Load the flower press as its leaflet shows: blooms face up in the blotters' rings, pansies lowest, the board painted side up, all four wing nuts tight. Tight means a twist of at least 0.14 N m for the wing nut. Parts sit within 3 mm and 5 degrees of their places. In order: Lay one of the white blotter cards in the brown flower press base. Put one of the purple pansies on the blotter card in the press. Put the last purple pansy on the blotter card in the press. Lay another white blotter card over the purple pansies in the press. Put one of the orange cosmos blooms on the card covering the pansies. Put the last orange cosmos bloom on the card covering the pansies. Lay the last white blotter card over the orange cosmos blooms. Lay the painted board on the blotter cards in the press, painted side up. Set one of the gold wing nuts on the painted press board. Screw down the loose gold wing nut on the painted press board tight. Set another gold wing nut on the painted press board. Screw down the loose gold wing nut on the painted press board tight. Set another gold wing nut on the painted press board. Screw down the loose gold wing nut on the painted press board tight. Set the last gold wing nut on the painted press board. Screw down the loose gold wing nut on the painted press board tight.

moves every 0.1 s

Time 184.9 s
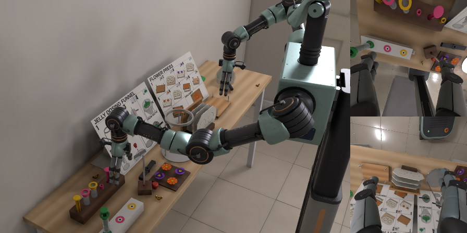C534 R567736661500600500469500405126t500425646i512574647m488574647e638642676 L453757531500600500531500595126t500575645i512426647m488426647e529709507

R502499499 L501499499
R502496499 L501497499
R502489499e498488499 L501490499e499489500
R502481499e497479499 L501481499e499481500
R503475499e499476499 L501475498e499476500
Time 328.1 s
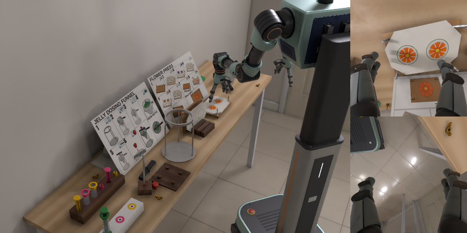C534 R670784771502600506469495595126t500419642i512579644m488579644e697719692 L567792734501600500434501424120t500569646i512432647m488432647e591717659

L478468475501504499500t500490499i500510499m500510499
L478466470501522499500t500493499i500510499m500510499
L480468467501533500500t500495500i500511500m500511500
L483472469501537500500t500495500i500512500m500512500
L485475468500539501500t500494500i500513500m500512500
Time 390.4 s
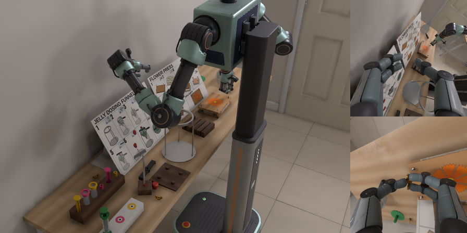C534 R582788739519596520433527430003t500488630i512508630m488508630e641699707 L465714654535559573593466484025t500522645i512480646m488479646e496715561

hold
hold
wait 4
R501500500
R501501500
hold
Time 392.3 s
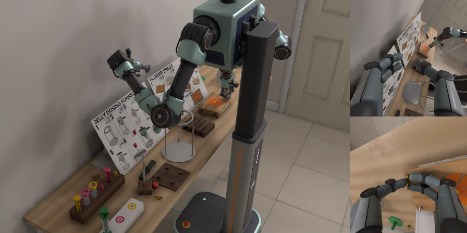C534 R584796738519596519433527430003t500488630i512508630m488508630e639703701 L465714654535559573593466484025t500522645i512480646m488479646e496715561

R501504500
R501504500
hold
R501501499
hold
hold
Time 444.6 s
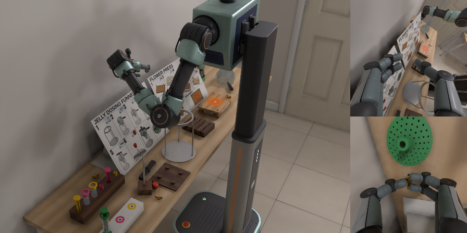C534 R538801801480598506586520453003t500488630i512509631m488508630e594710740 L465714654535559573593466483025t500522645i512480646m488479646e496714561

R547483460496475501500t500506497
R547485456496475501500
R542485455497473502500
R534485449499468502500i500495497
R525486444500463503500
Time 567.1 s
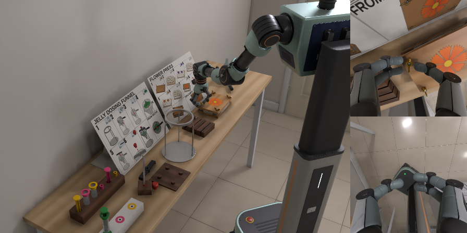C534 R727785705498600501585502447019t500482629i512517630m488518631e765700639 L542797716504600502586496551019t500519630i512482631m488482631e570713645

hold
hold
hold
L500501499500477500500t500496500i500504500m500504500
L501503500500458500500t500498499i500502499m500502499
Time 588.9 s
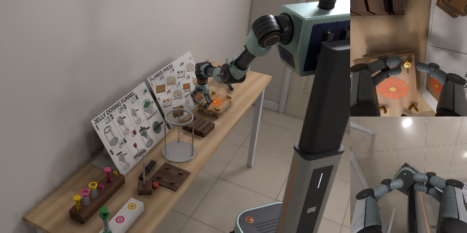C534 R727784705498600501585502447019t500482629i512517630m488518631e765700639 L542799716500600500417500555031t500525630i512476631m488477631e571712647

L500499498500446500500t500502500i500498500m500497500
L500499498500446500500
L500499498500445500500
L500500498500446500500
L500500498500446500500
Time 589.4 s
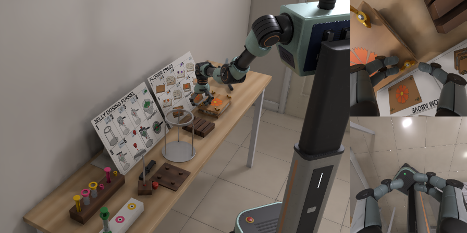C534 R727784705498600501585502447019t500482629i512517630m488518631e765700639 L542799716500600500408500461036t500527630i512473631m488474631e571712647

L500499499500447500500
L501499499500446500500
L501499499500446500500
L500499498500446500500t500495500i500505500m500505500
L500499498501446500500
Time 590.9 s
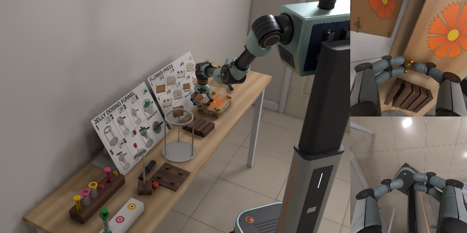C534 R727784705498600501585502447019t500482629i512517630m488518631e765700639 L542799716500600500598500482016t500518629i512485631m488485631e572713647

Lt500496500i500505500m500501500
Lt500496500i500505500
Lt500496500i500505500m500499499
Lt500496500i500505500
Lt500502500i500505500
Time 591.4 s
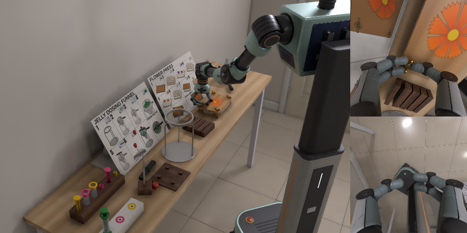C534 R727784705498600501585502447019t500482629i512517630m488518631e765700639 L542799716500600500598500482007t500513630i512492631m488485631e572713647

Lt500499499i500501499m500502499
Lt500496497i500503498m500506498
Lt500493496i500504497m500506497
L500499499500512500500m500505498
L500499499500533500500t500494497i500504498m500505498
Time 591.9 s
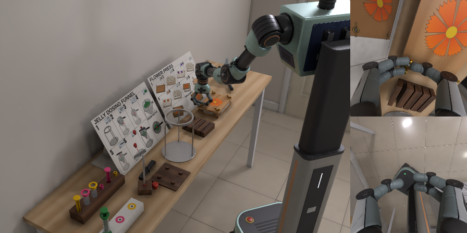C534 R727785705498600501585502447019t500482629i512517630m488518631e765700639 L542799716500600500595500469004t500512629i512494630m488487630e572712647

L499499498500548500500m500505498
L499499498500553500500m500503499
L498500498500554500500t500493497i500505498m500504499
L498500498500554500500t500492496i500506497m500505498
L498500498500555500500t500492495i500507496
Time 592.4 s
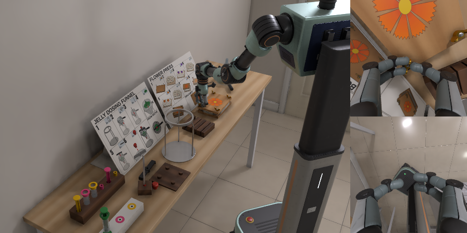C534 R727785705498600501585502447019t500482629i512517630m488518631e765700639 L542799715500600500529500404003t500511629i512493630m488489630e571712647

L498500499500554500500t500491495m500506497
L498500499500554500500i500508496
L498500499501555500500
L498500500501554500500
L498500500500554500500
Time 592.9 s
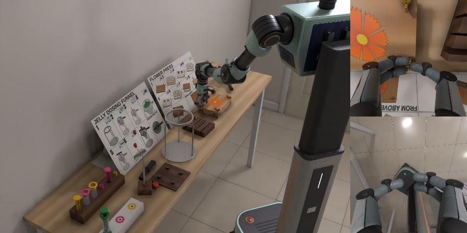C534 R727784705498600501585502447019t500482629i512517630m488518631e765700639 L542799715500600500436500423003t500511629i512493630m488489630e571712647

L498500500500554500500
L498500500500554500500
L499500500500554500500
L499500500500554500500
L499500500500554499500
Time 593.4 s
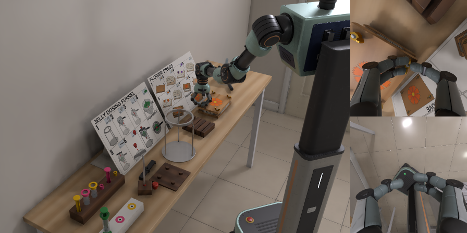C534 R727785705498600501585502447019t500482629i512517630m488518631e765700639 L542799715499600499401500511003t500511629i512493630m488489630e571712647

L500500500500555499500
L500500500501554499500
L500500500501555500500
L500500500500542500500t500495497i500504498m500503498
L500500499500522500500t500501500i500501500m500501500
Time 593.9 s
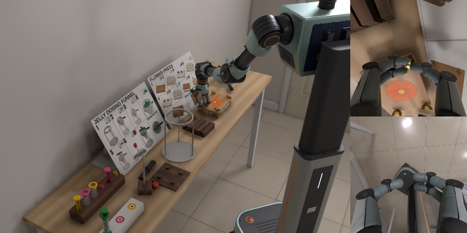C534 R727784705498600501585502447019t500482629i512517630m488518631e765700639 L542799716500600500444500583003t500511629i512493630m488489630e571712648

Lt500502500i500499500m500499500
Lt500503500i500497500m500497500
Lt500504500i500495500m500495500
hold
Li500495500m500499500
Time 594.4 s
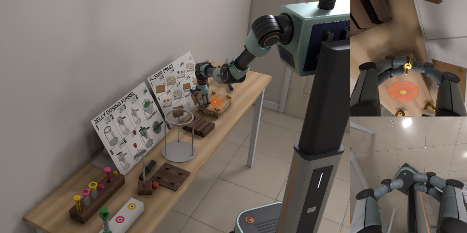C534 R727784705498600501585502447019t500482629i512517630m488518631e765700639 L542799716500600500445500584011t500515629i512489630m488485630e571712647

Li500496500
hold
L500499499
hold
hold
L500498499500477500500t500508501i500491500m500492501
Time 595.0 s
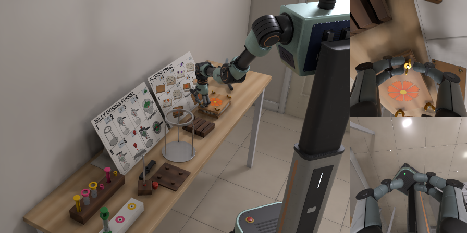C534 R727784705498600501585502447019t500482629i512517630m488518631e765700639 L542799716500600500443500582014t500516629i512485630m488485630e571712648

L500498499500453500500t500511500i500489500m500489500
L500498498500443500500m500490500
L500499498500442500500t500505500
L500499498500442500500
L500499498500441500500i500499500
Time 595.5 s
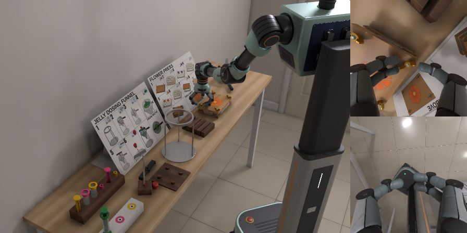C534 R727784705498600501585502447019t500482629i512517630m488518631e765700639 L542799716500600500400500493036t500527629i512475630m488474630e571712647

L500499498500443500500
L500499499500443500500
L500499499500442500500
L500499499500443500500
L500499498500442500500
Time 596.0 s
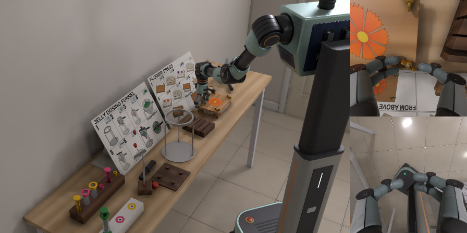C534 R727784705498600501585502447019t500482629i512517630m488518631e765700639 L542799716500600500456500410036t500527630i512474631m488474630e571712647

L500499498500442500500
L500499499500443500500
L500499499500443500500
L500499499500441500500
L501499499500442501500
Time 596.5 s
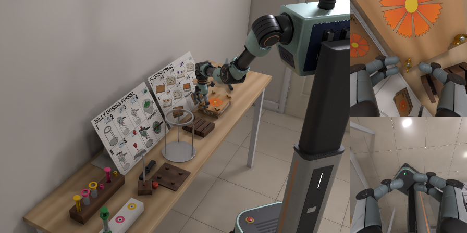C534 R727784705498600501585502447019t500482629i512517630m488518631e765700639 L542799715501600500556499417036t500527630i512474631m488474630e571712647

L501499499500442501500
L501500499501441500500
L500499499501443500500
L499499500500443500500
L499499500500443500500
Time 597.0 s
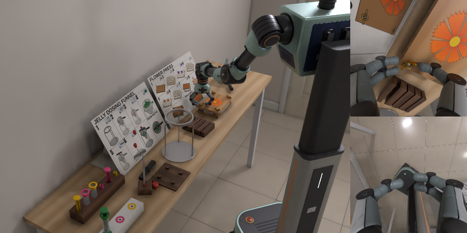C534 R727784705498600501585502447019t500482629i512517630m488518631e765700639 L542799716500600500600500496036t500527630i512474631m488474630e572713647

L500499500500441500500
L500499499500442500500
L500499499500442500500t500495500i500504500m500504500
L500499499500442500500t500494500i500505500m500505500
L499499499500443500500t500491500i500509500m500508500
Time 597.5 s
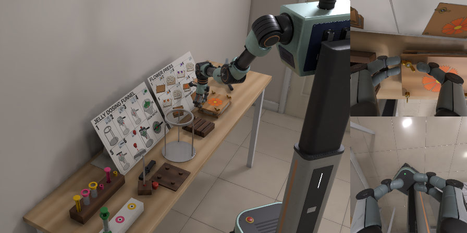C534 R727784705498600501585502447019t500482629i512517630m488518631e765700639 L542799716500600500552500585030t500524630i512477630m488476630e572712647

L499499499500442500500t500500499i500501500m500501500
L499499499500446500500t500498498i500503499m500503499
L500499499500466500500t500499500i500505500m500505500
L500499499500487500500i500505500m500504500
Lt500497501i500504501m500504501
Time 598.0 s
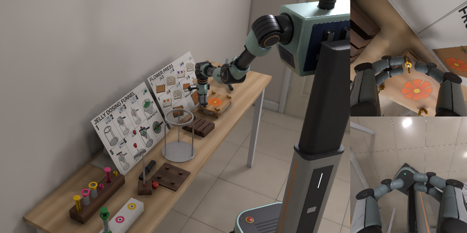C534 R727784705498600501585502447019t500482629i512517630m488518631e765700639 L542799716500600500482500598018t500519629i512484630m488483630e571712647

Lt500496500i500505500m500504500
Li500505500m500505500
Lt500496500i500505500m500505500
Lt500496500i500505500m500505500
Lt500496500i500500499m500505500
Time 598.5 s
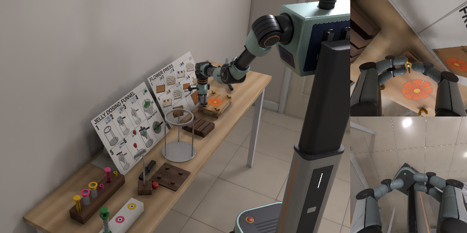C534 R727784705498600501585502447019t500482629i512517630m488518631e765700639 L542799716500600500482500598008t500514629i512489631m488489630e571712647

Lt500496500i500499499m500505500
Lt500501500m500505500
Lt500498498i500503498m500501499
Lt500494496i500508497m500504497
Lt500490494i500509496m500506495
L499500499500504500500t500492495m500506496
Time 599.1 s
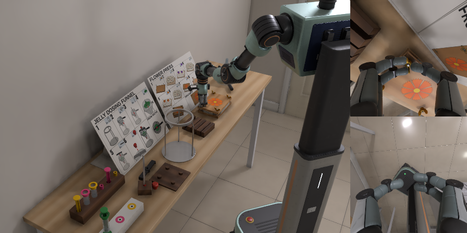C534 R727784705498600501585502447019t500482629i512517630m488518631e765700639 L542799716500600500482500598003t500512629i512489630m488493630e571712647

L500500499500522500500t500491495
L500500499500543500500i500509496m500507497
L500500498500554500500t500490494m500508496
L500500498500557500500t500489494i500510495
L500500498500557500500t500488493i500511494m500509495
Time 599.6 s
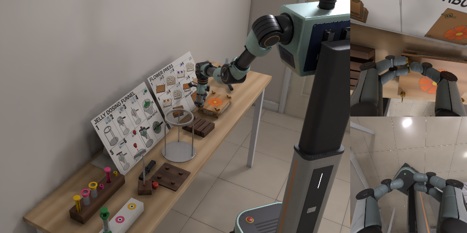C534 R727785705498600501585502447019t500482629i512517630m488518631e765700639 L542799716500600500551500586003t500512629i512490630m488493630e572712647

L500500498500557500500
L499500498500557500500t500488492m500509494
L499500498500556500500
L499500498500557500500
L499500498500556500500
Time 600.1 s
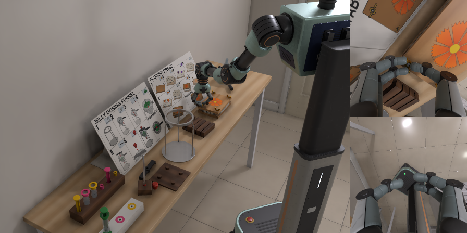C534 R727785705498600501585502447019t500482629i512517630m488518631e765700639 L542799716500600500599500511003t500511629i512490630m488493630e572713647

L499500498500557500500
L499500498500558500500
L499500498500557500500
L499500498500557500500
L499500499500556500500
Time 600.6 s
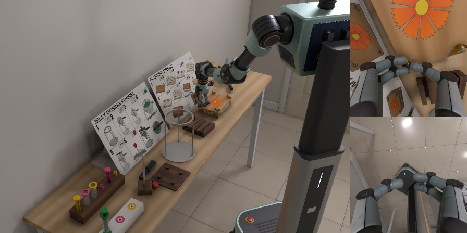C534 R727785705498600501585502447019t500482629i512517630m488518631e765700639 L542799715500600500561500420003t500511629i512490630m488493630e571712647

L499500499500556500500
L499500499501557500500
L499500499501556500500
L499500499500557500500
L499500499500556500500
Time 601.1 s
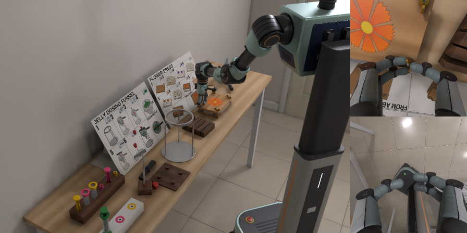C534 R727784705498600501585502447019t500482629i512517630m488518631e765700639 L542799715500600500464500407003t500511629i512489630m488493630e571712647

L499500499500557500500
L499500499500555500500
L499500499500547500500
L499500499500536499500t500489493i500513493m500509495
L499500499500527499500
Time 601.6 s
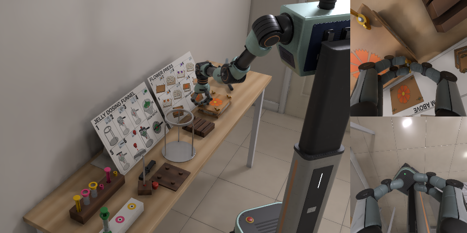C534 R727785705498600501585502447019t500482629i512517630m488518631e765700639 L542799716500600500404499473003t500511629i512488631m488494630e571712647

L499500499500519500500
L499500499501511500500i500515491m500507495
hold
L499501498m500505497
hold
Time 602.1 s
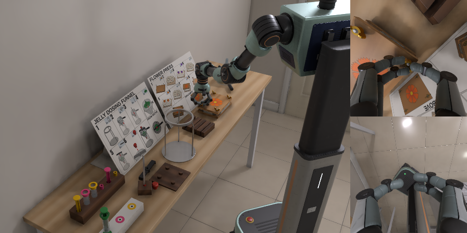C534 R727785705498600501585502447019t500482629i512517630m488518631e765700639 L542799716500600500400500496003t500512629i512487631m488496629e571712647

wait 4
Lt500494497i500509496m500503499
Lt500501500i500501500m500501500
Lt500502500i500499500m500498500
Lt500503500i500498500m500497500
Lt500504500i500496500m500495500
Lt500506500i500494499m500489500
L500499498500500500500i500495499m500489501
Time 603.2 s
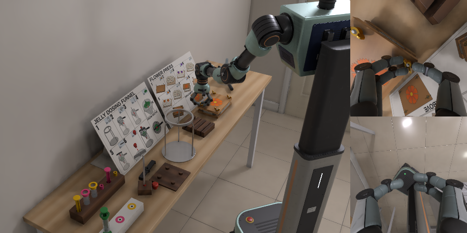C534 R727785705498600501585502447019t500482629i512517630m488518631e765700639 L542799716500600500400500496010t500515629i512483632m488492629e571712647

hold
Li500501500
Li500503500
Lt500500501
hold
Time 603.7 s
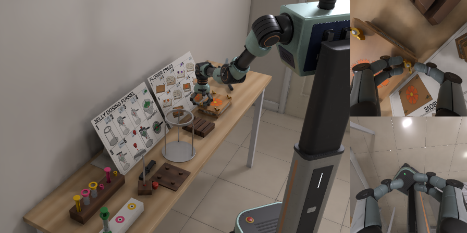C534 R727784705498600501585502447019t500482629i512517630m488518631e765700639 L542799716500600500400500496020t500519629i512482631m488483630e571712647

hold
L500499499500479500500t500499499m500501500
L501499498500461500500t500495498i500504499m500503499
L501499498500470500500t500495500i500505500m500505500
L500499499500488500500i500505500
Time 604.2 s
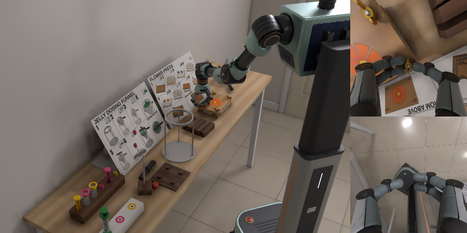C534 R727784705498600501585502447019t500482629i512517630m488518631e765700639 L542799715500600500408500461013t500516629i512485630m488485630e572712647

Lt500497501i500505500m500504501
Lt500497500i500505500m500504500
Lt500497500i500505500m500505500
Lt500501500i500505500m500505500
Li500500499m500505500
L500500498t500500499i500501499m500502500
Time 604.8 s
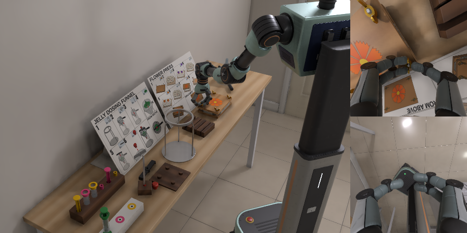C534 R727784705498600501585502447019t500482629i512517630m488518631e765700639 L542799716500600500409500459005t500514630i512490631m488493631e571712647

Lt500494496i500505497m500503498
Lt500489494i500509496m500506496
Li500508496
L500500498500502500500i500508496
L500500499500512500500m500507496
L500500499500523500500t500489494i500510495m500508495
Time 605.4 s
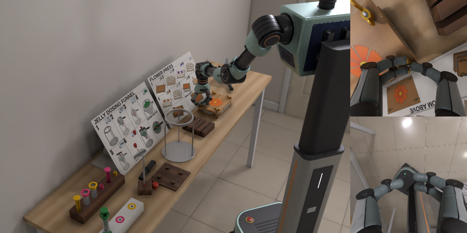C534 R727784705498600501585502447019t500482629i512517630m488518631e765700639 L542799716499600499406499465003t500512629i512490631m488493630e571712647

L500500499500524499500t500488493i500512494m500508495
L500500498500520499500i500514492m500508495
L500500498501512500500
L500501498501505500500t500487492i500516491m500506496
hold
hold
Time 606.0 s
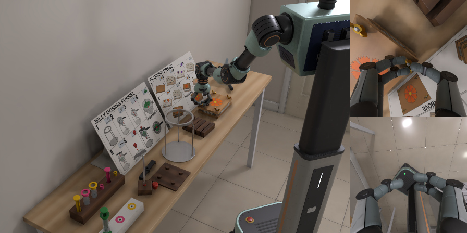C534 R727785705498600501585502447019t500482629i512517630m488518631e765700639 L542799716499600500400499491003t500512629i512488632m488496629e572712647

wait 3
Lt500493496i500509495m500503498
Lt500500499i500501500m500501500
Lt500502500i500499500m500498500
Lt500503500i500498500m500497500
Lt500504500i500496500m500495500
L499500498t500507500i500494499m500489500
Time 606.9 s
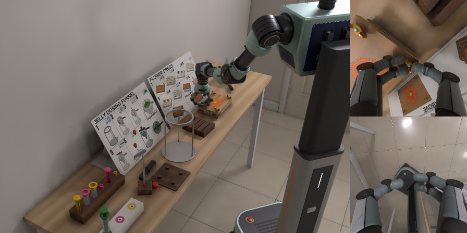C534 R727785705498600501585502447019t500482629i512517630m488518631e765700639 L542799716500600500400500492010t500516629i512484632m488493629e572713647

Lt500505500m500488501
Lt500502501i500498499m500488502
L500498499500500500500i500501499m500495501
Lm500499501
hold
hold
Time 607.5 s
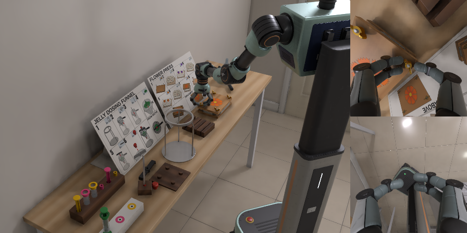C534 R727784705498600501585502448019t500482629i512517630m488518631e765700639 L542799715500600500400500493020t500519630i512482631m488482630e571712647

L500490500
L500479499t500504500i500496500m500496500
L501469495t500510500i500490500m500490500
L502462491
L504456486
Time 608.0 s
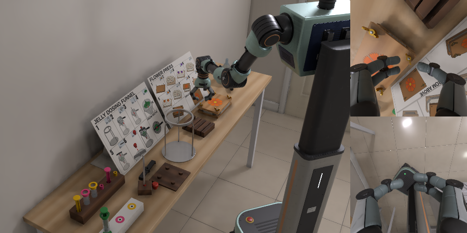C534 R727785705498600501585502447019t500482629i512517630m488518631e765700639 L542790715500600500400500492031t500525630i512477631m488476631e572716641

L506453482
L506457480
L505464483
L503478490
L501493496
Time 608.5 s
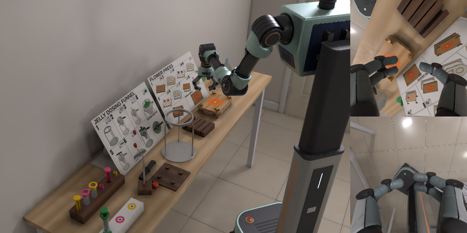C534 R727784705498600501585502447019t500482629i512517630m488518631e765700639 L545768706500600500400500493039t500529630i512472631m488472631e572719632

L500499499
hold
L500499499
hold
hold
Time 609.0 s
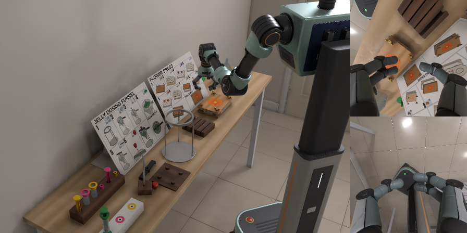C534 R727785705498600501585502447019t500482629i512517630m488518631e765700639 L545768706500600500400500493039t500529630i512472631m488472631e572719632

hold
hold
hold
hold
hold
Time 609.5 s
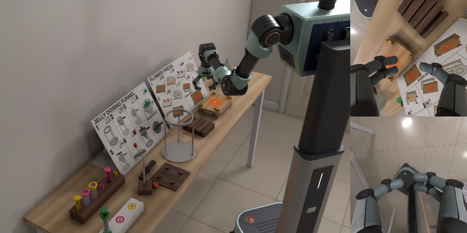C534 R727784705498600501585502447019t500482629i512517630m488518631e765700639 L545768706500600500400500493039t500529630i512472631m488472631e572719632

done
